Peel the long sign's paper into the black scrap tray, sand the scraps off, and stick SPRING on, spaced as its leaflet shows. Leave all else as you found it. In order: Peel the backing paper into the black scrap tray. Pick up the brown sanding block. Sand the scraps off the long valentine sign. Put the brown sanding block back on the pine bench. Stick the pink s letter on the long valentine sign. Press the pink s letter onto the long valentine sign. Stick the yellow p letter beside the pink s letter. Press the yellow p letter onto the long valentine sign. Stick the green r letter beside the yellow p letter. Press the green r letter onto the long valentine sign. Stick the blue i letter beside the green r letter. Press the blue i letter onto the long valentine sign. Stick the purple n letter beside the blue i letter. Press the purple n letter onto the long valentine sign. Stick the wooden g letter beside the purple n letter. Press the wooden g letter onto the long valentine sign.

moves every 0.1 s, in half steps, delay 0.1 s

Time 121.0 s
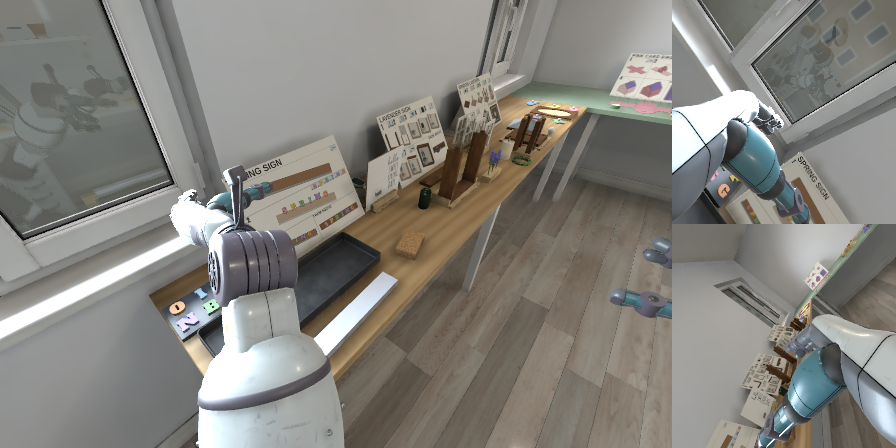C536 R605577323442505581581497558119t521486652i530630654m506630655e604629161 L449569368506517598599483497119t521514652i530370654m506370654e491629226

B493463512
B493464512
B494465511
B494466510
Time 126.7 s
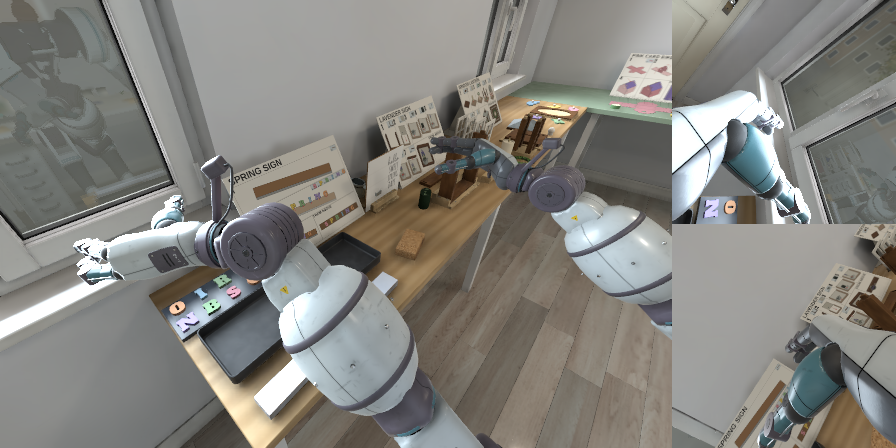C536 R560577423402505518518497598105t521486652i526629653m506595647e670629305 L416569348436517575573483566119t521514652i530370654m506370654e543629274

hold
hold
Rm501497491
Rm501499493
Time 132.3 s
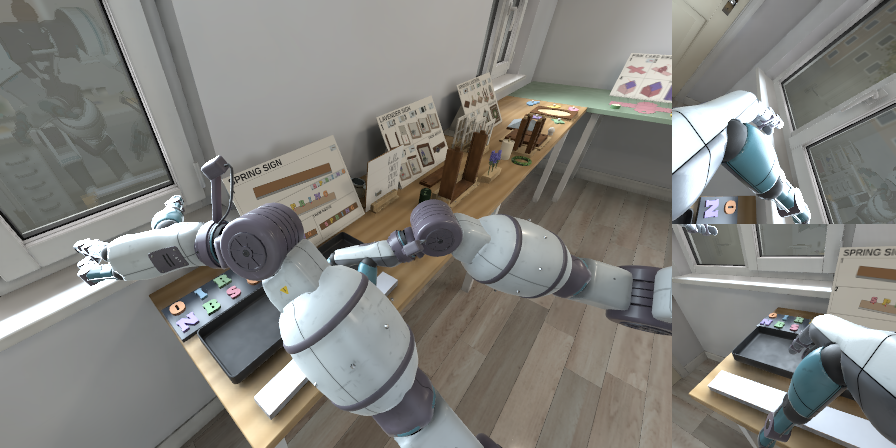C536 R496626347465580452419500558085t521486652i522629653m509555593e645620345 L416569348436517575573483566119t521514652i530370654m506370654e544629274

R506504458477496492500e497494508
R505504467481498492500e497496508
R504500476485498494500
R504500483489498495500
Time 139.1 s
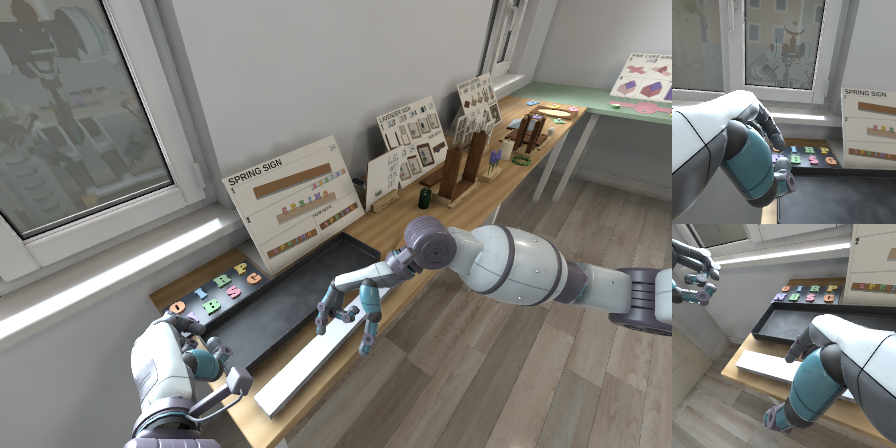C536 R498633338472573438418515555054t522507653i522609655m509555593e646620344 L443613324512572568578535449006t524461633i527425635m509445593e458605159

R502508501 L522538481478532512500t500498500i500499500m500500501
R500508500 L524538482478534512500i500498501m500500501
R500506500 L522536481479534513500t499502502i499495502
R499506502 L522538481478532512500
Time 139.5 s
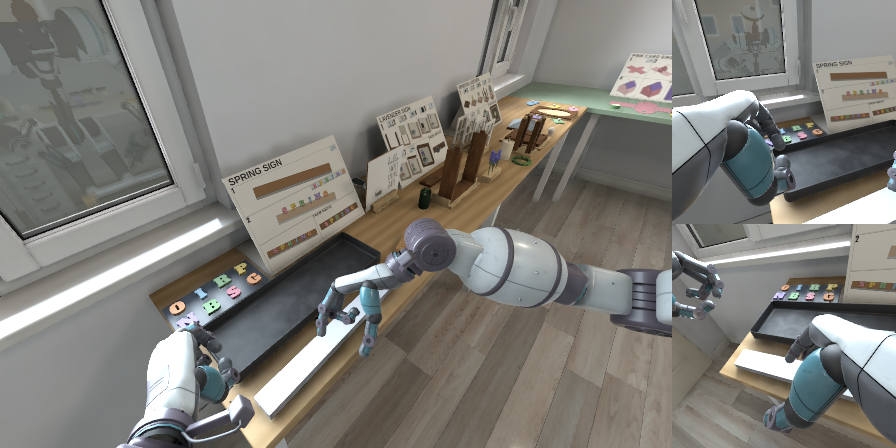C536 R498635338472573438418516555054t522507653i522609655m509555593e646621343 L448621319518583553561532428003t524459633i527425635m509445593e444587156

R499506502 L522538481478532512500
R500506500 L522538481478532512500
R502508501 L524538482478532512500
R502508501 L525538481478532512500
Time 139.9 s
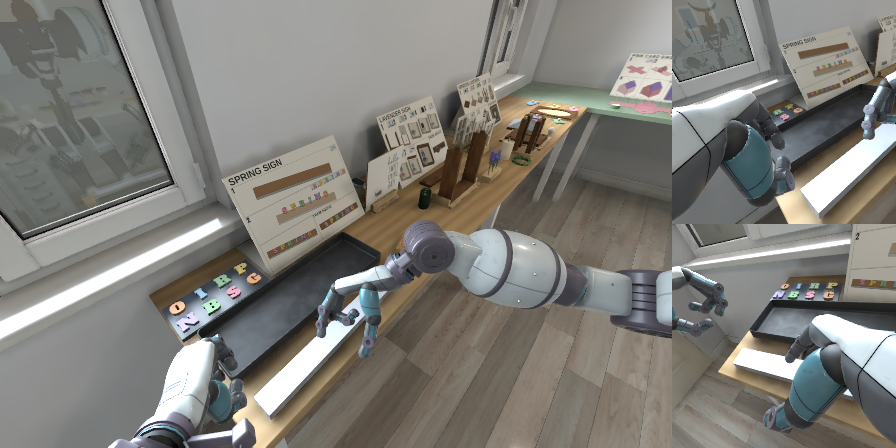C536 R498636338472573438418516555054t522507653i522609655m509555593e646621343 L453630315520592535541524412004t524459633i527424635m509445593e434574159

R500506500 L524536482478532512500
R500504500 L522532486482528509500
R500504500 L517524490486522507500
L509514494
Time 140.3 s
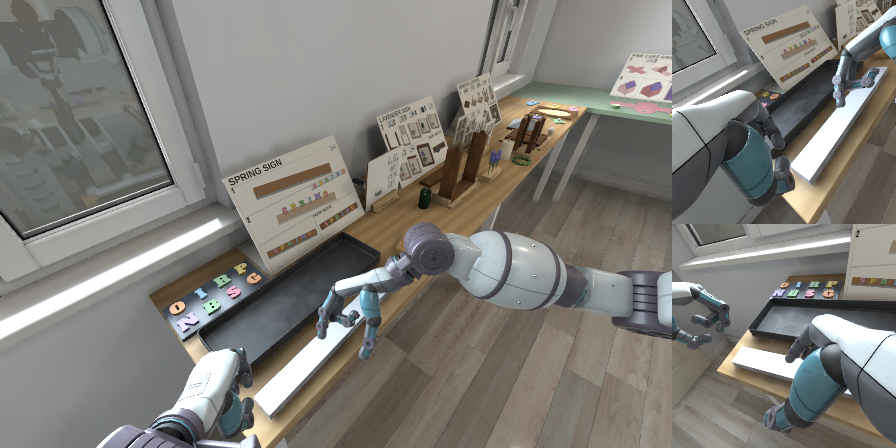C536 R498638338472573438418516555054t522507653i522609655m509555593e646621342 L458637311518597519522515404004t524459633i527424635m509445593e430570164

L504504498497504501500
hold
hold
R498502499 L499502502502508501500
R498504499 L499506504504518505500
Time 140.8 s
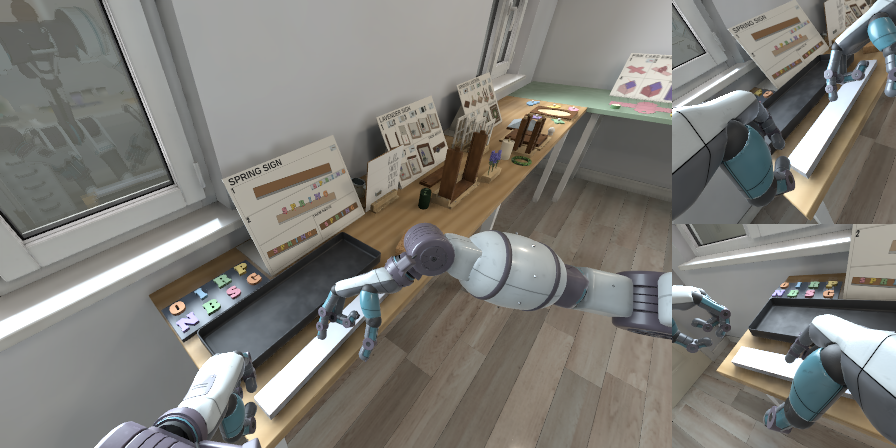C536 R498638338472573438418516555054t522507653i522609655m509555593e646621342 L458637311518597517520514403004t524459633i527424635m509445593e429570164

R498506499 L500510507506528506500
R498508499 L500514507507536507500
R498508499 L500514507508538506500
R497508498 L500514507508538506500
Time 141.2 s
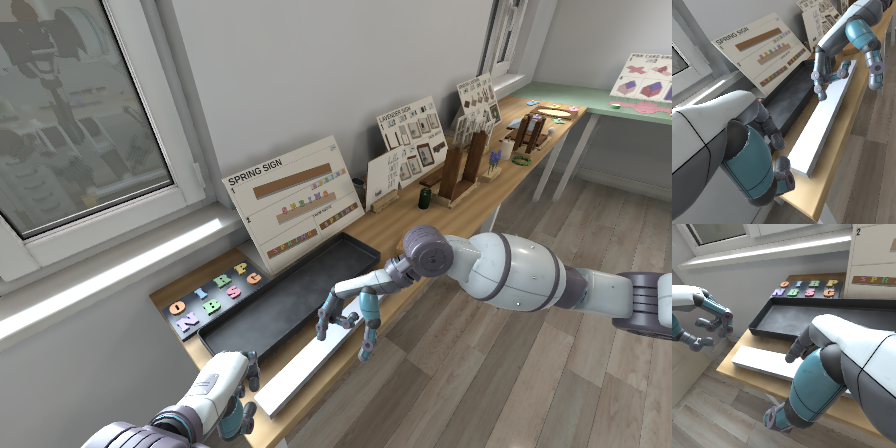C536 R497639338472573438418516555054t522507653i522609655m509555593e646621342 L458639312517597518498518402004t524459633i527424635m509445593e427567167

R497508498500502500500 L500514507508538506500
R497508498 L500514507507538507500
R498508499 L503516507507540507500
R498508499 L503516507507540507500
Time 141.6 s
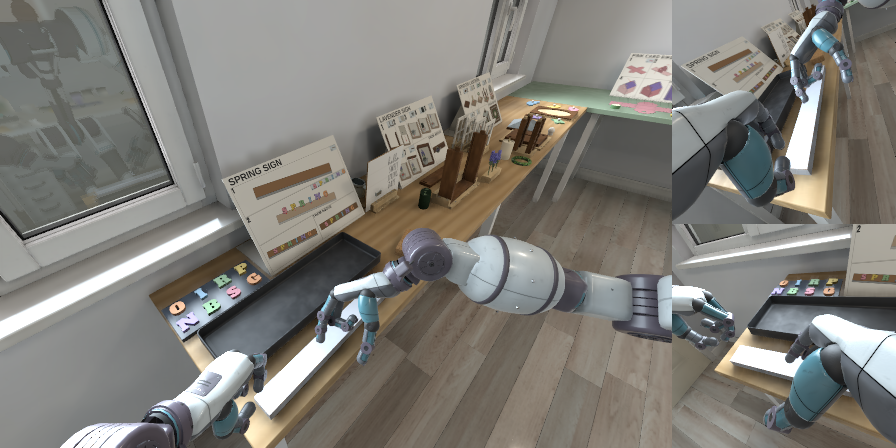C536 R497640338471573438418515556054t522507653i522609655m509555593e646622341 L459642313517597518471523407004t524459633i527424635m509445593e425567172

R498508499 L500514507507538507500
R497508498 L502514508507538507500
R497508498 L503520507507538507500
R497508498 L503524507506534506500
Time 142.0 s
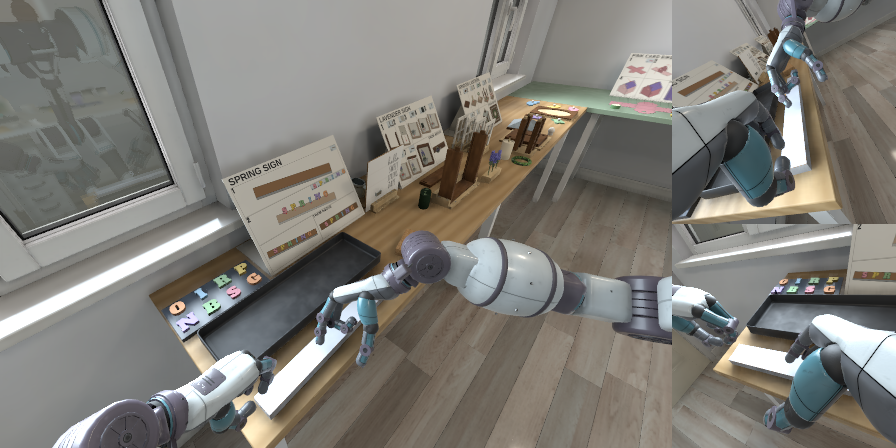C536 R496642337472573438418516556054t522507653i522609655m509555593e645623340 L459645315517597520445526420004t524459633i527424635m509445593e426574177

R498506499 L502524504502520504500
R498504499 L501520503
L500514500500502500500
R500502500
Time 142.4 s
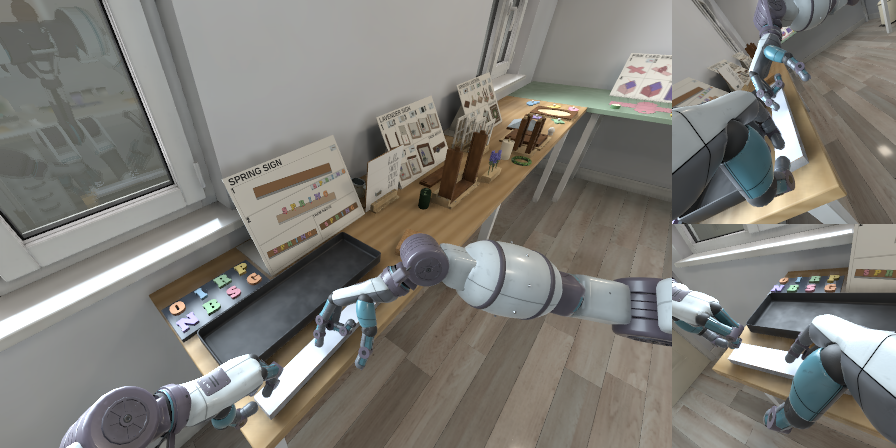C536 R496643337472573438418516556054t522507653i522609655m509555593e645623340 L459650316517597519435526428004t524459633i527424635m509445593e426577180

hold
hold
hold
L501502498
L503506499
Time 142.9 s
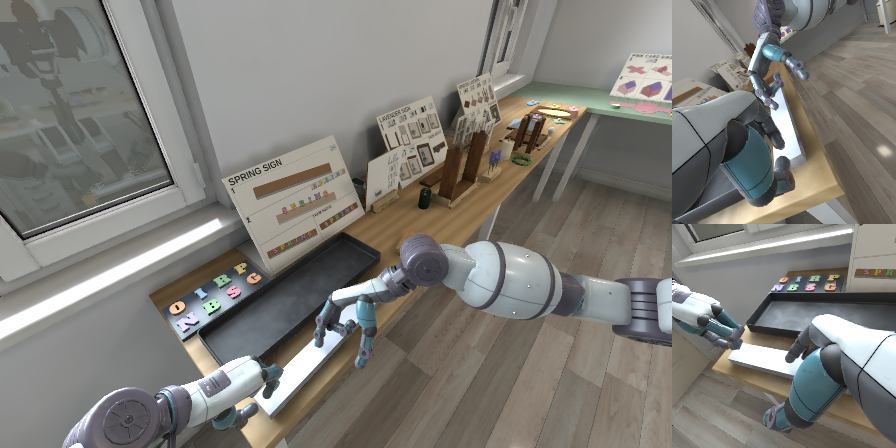C536 R496644337472573438418516556054t522507653i522609655m509555593e645623340 L459650316517597519435526429004t524459633i527424635m509445593e426578180

L504510501
L504510501
L503508499
L500508500
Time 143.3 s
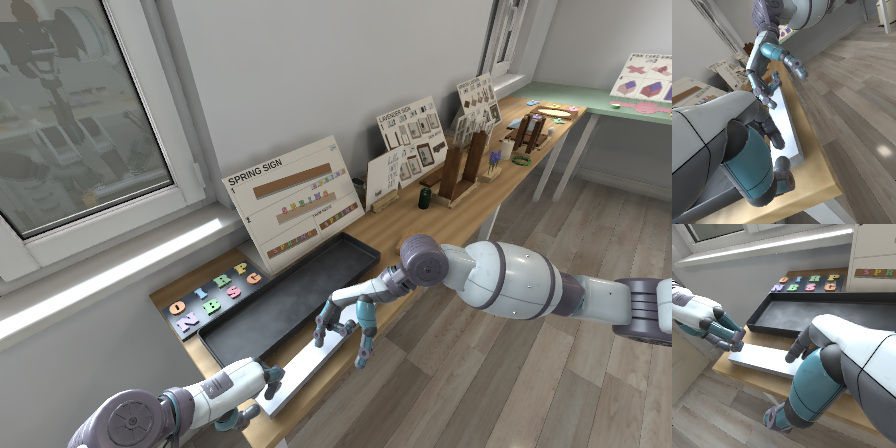C536 R496644337472573438418516556054t522507653i522609655m509555593e645623340 L460652316518597519435526429004t524459633i527424635m509445593e427579180

L500508500
L500508500
L500508500
L500510500
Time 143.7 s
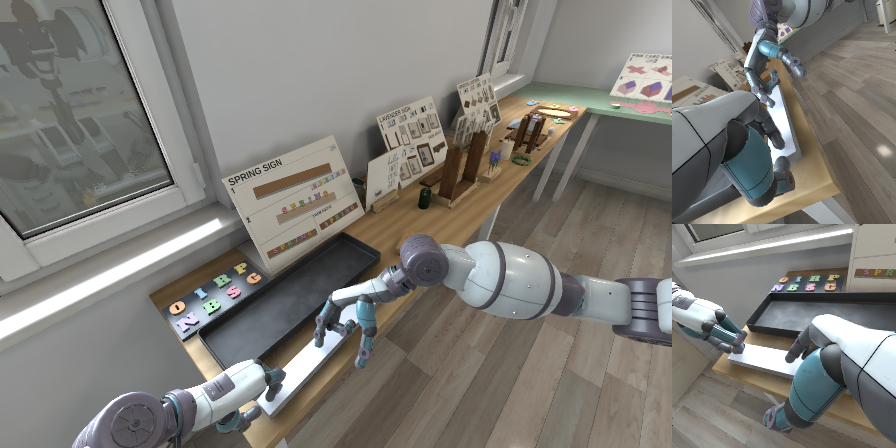C536 R496644337472573438418516556054t522507653i522609655m509555593e645623340 L460654316518596520435526429004t524459633i527424635m509445593e427580180

L500510500e498498503
L500498500e500498500
L498498499
Li500500501
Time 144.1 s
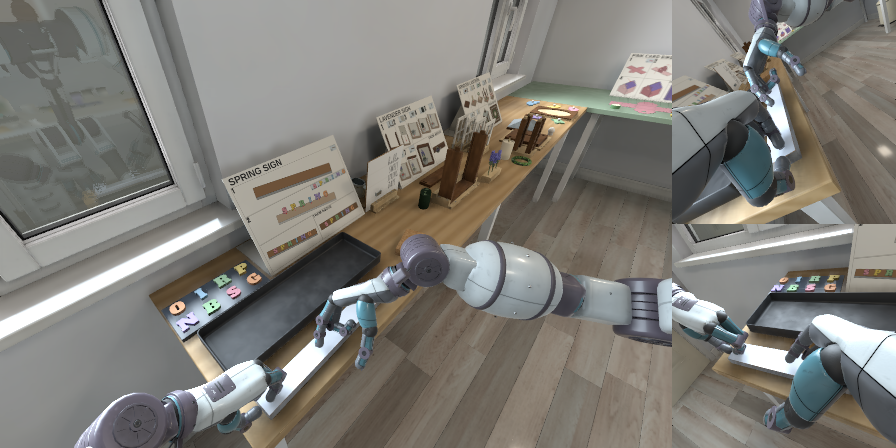C536 R496644337472573438418516556054t522507653i522609655m509555593e645623340 L460654316518596520435526429004t524459633i526424635m509445593e427579180

hold
hold
hold
R500506500 L500498500
R500512500
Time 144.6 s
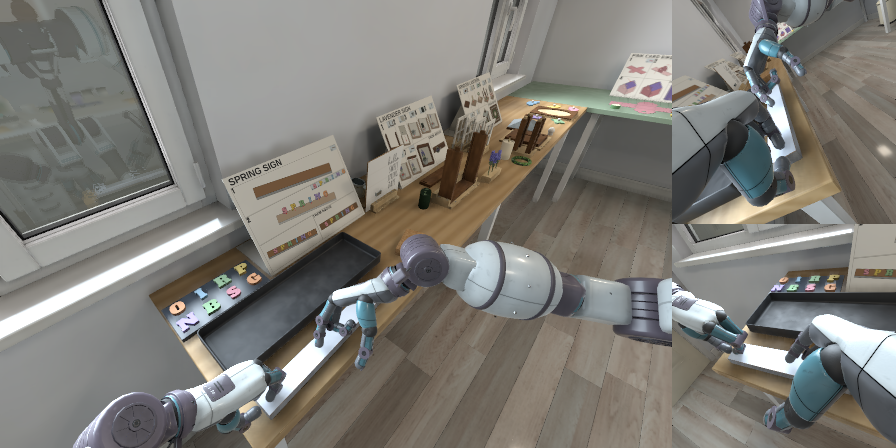C536 R496644337471573438418515556054t522507653i522609655m509555593e645623340 L460654316518597519435526429004t524459633i527424635m509445593e427579180

R500516500 L500498500
R500512500 L500498500
R500508500
R500508500
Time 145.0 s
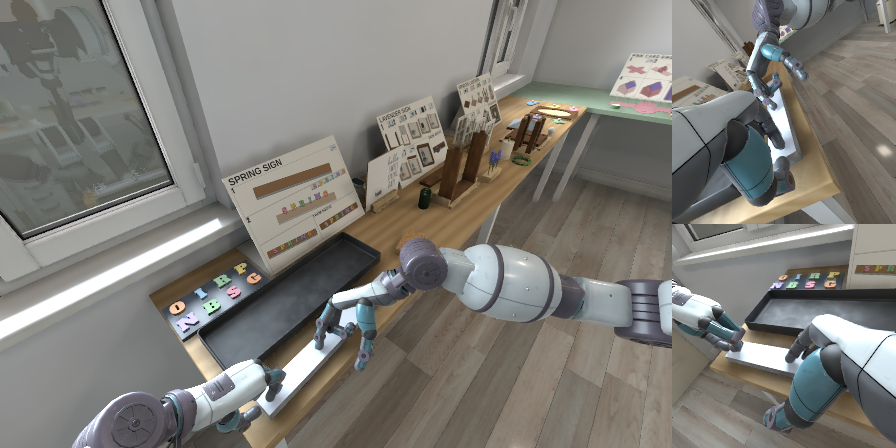C536 R496646337471573438418515556054t522507653i522609655m509555593e646623339 L460653316517597519435526429004t524459633i527424636m509445593e427579180

hold
Ri499501499
Ri498501499
hold
hold
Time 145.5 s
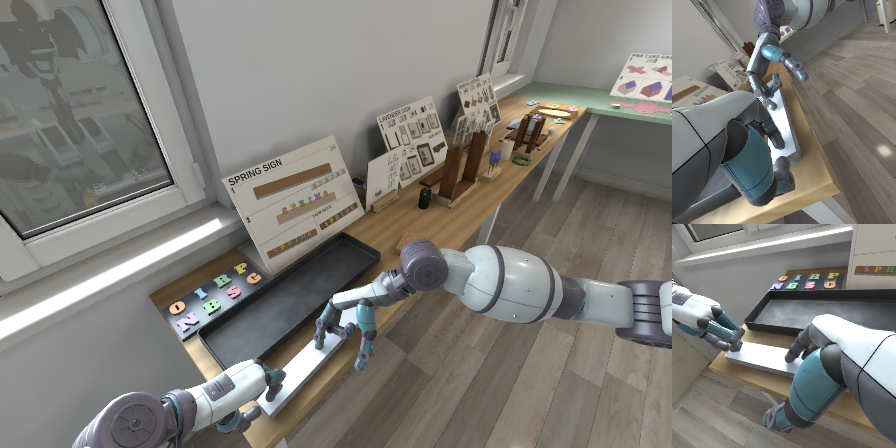C536 R496646337471573438418514556054t522507653i522609654m509555593e646623339 L460653316517597519435526429004t524459633i527424636m509445593e427579180

Ri498501500 L502500501
L502500504
Ri498501500 L502500504
L502500504
Ri497502500 L502500504
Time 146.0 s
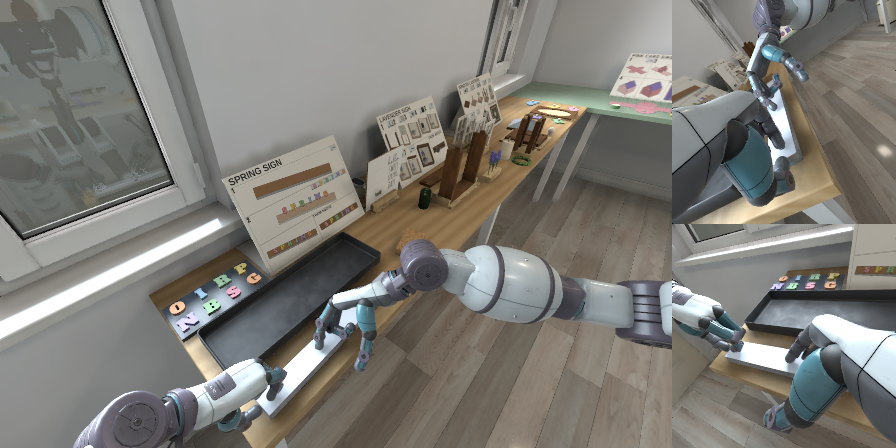C536 R496646337471573438418514556054t522507653i522609654m509555593e646623339 L461653316517597519435526429004t524459633i527424636m509445593e427580181

L504500505
R500500500500500500500 L500500500
hold
R499502502
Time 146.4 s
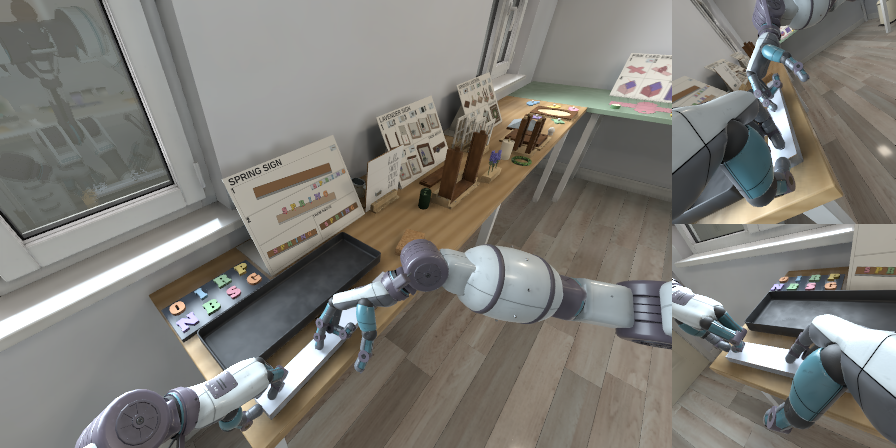C536 R496646337470573438418513556054t522507653i520609655m509555593e646623338 L461653316517597519435526429005t524460633i527424636m509445593e427580181

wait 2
Ri500502500
hold
R500508500 L501500503
R500510500 L501498503
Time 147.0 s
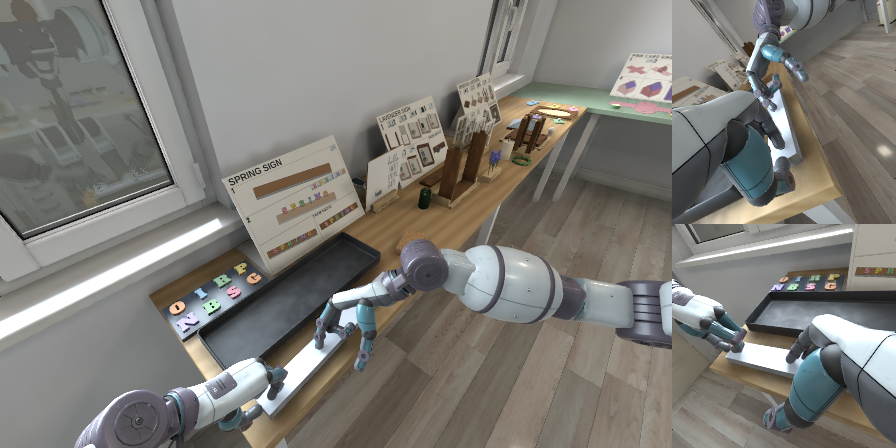C536 R496646337470573438418513556054t522507653i521608655m509555593e646623338 L461653316517597519435526429005t524460633i527424636m509445593e427580181

R500510500i500503499 L502496504
hold
L501496503
hold
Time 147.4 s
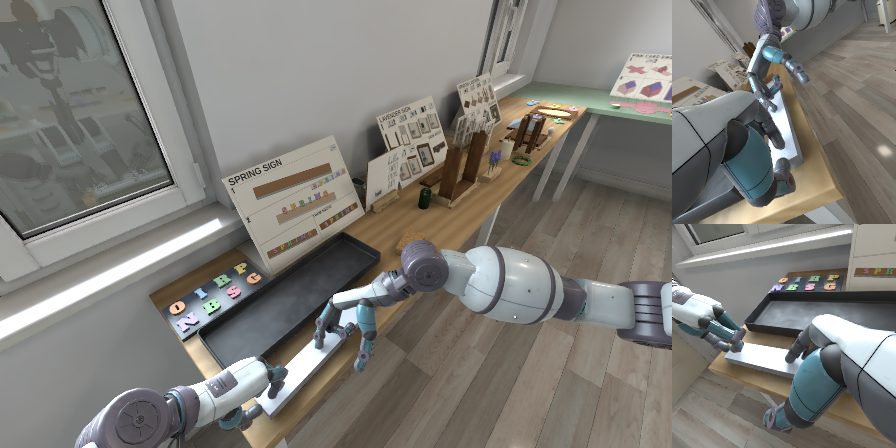C536 R496646338470573439418513556054t522507653i522608654m509555593e646623338 L461652317517597519435526429006t524461634i527424636m509445593e427580181

L501496503t501497499
Ri499504500 L503498502
L503496502
Ri498504500 Lt500497500i500502500
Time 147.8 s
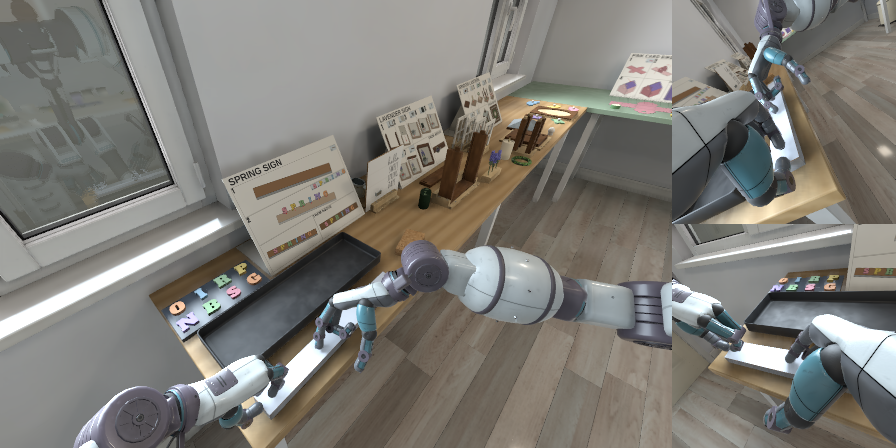C536 R496646338470573439418513556054t522507653i522609654m509555593e646623338 L462651317517597520435526429005t524460633i527424636m509445593e427579181

Ri498504500 L502498504t500495500i501505500
L502498504
Li501505500
L499500502t499497500i500505500
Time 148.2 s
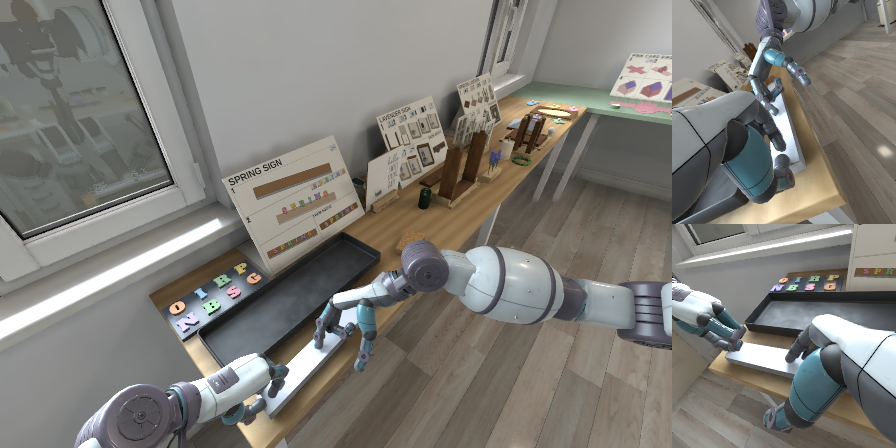C536 R496646337470573439418513556054t522507653i522609655m509555593e646623338 L462651317517597520435526429000t524455633i528429636m509445593e427579181

Lt500497500i500505500
Lt500496500i500505500
L499500502t500496500i501505499
Ri498504499 Lt500496500i501505499
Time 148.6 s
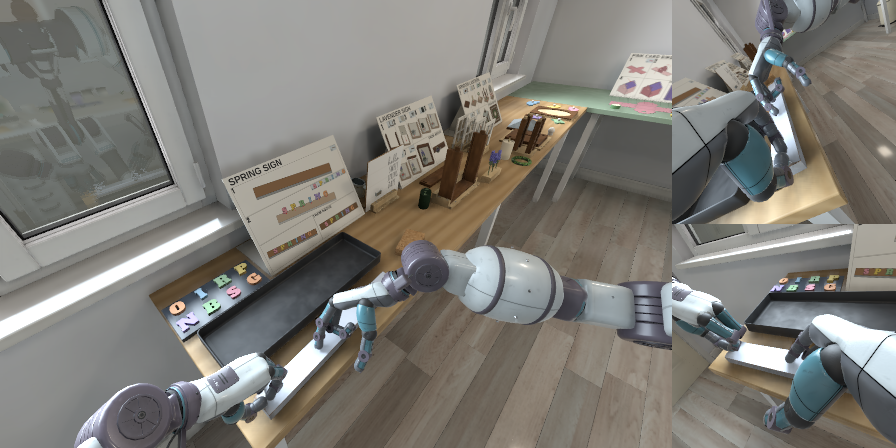C536 R496646337470573439418513556054t522507653i522609655m509555593e646623338 L462651317517597520435526429000t524452634i528435636m509445593e427579181

Lt500495500
Lt500495499
Lt500494499
Lt500498498i500502498
Lt501496497i501504497m500500499
Lt501493496i501507496m500501496
Lt502491495i502509495
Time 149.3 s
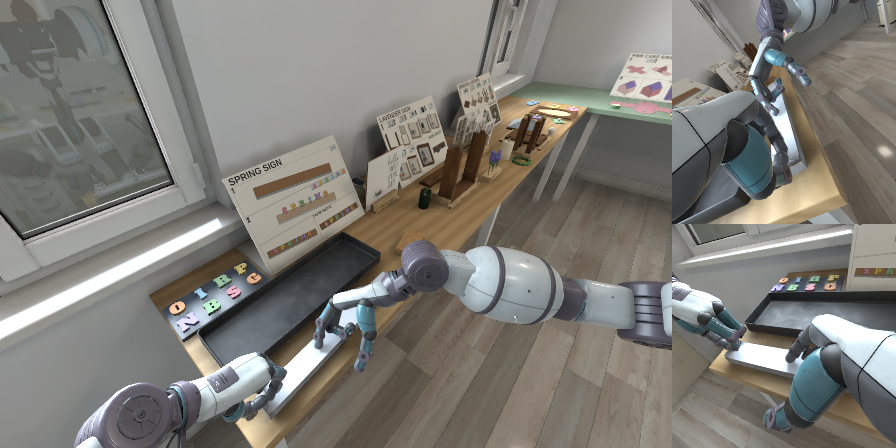C536 R496646337470573439418513556054t522507653i522609654m509555593e646623338 L462651317517597520435526429000t524450634i528435636m509445593e427579182

Lm500500496
Lm500500496
L500500500m500500496
Ri497503500 L501496503m500500496
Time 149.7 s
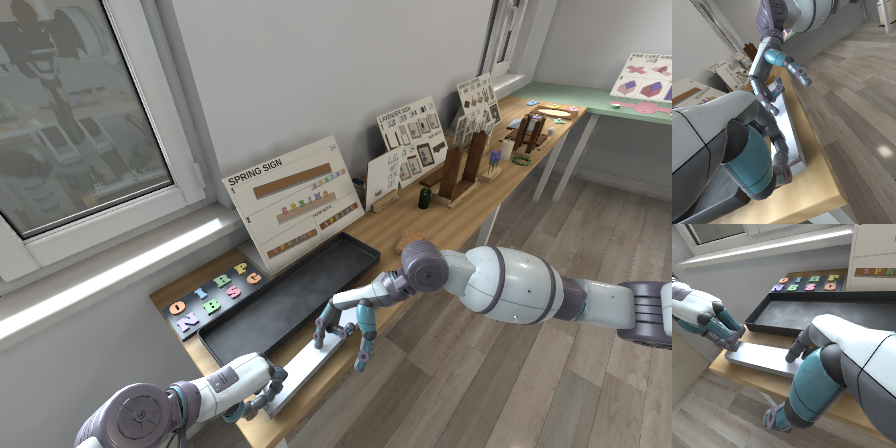C536 R496646337470573439418513556054t522507653i522609654m509555593e646623338 L462651317517597520435526429000t524450634i529436636m509446587e427579181

L504492505m500500496
L506490506m500500496
L504492505m500500496
L501492506
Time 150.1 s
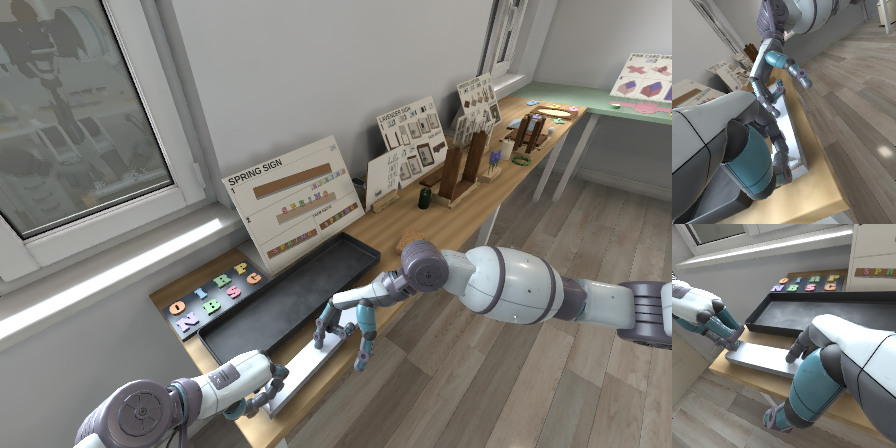C536 R495646337469573439418513556054t522507653i521609655m509555593e646623338 L463649318517597520435526429000t524450634i529436636m509446582e427579182

L502494504m500499498
Lm500499498
Lm500499498
Ri498504500
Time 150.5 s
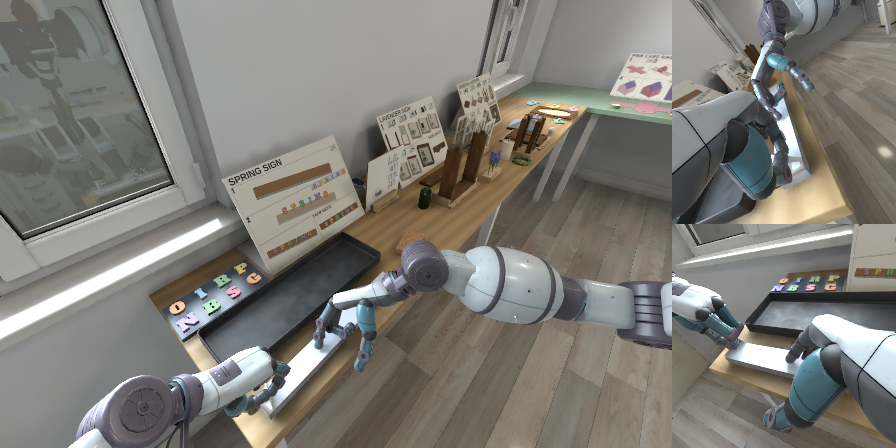C536 R495646337469573439418512556054t522507653i521609655m509555593e646623338 L463648319517597519435526429000t524450634i529436636m509445578e427579182

Rt500499500
Ri499505499 L503492507501498498500
L512480515502498497500
L518466524505498496500
Ri498506499 L523460527506496494500
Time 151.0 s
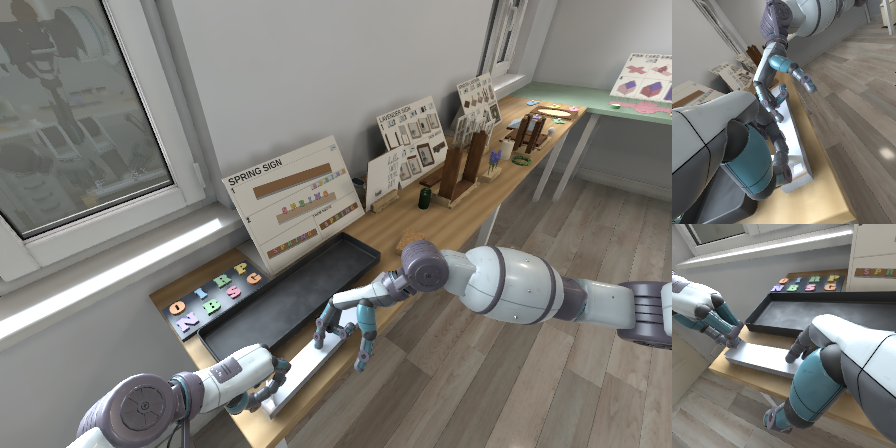C536 R496646337470573439418513556055t522507653i521609655m509555593e646623338 L465645320519596521436528428000t524450634i529436636m509445578e426579183

L521458529507496493500
L523458527507496493500
R500498500 L523458530507496493500t501496498i499502498m500500502
R500482500 L523456530508496496500m500501505
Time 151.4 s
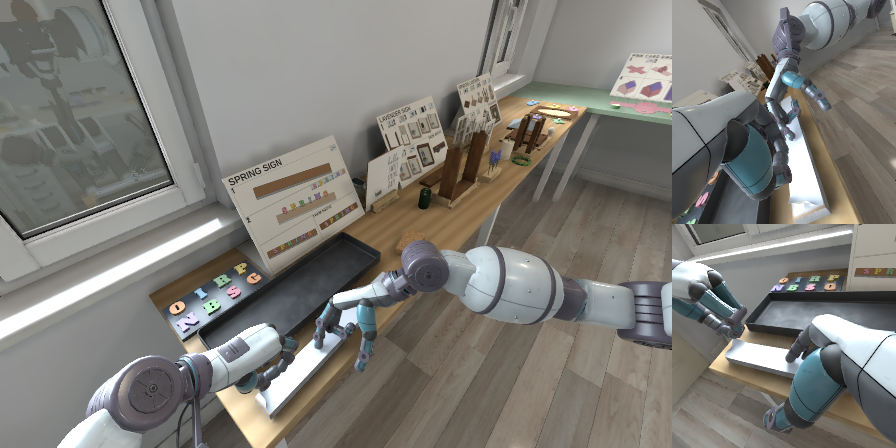C536 R496646337470573439418513556055t522507653i521610655m509555593e646623338 L470636326522594526439534428000t524450634i529436635m509445578e426580185

R502460504 L528450533508494496500t501495498m500501506e493496517
R505442511i501498500 L532440538507494497500t502492497i501506497m500500503
R521448533500498500500i502496501 L535436541507494497500t501497498i501502498m500499497
R540470563501498503500i502496501 L536434543507494497500t501498499i501501499m500499498
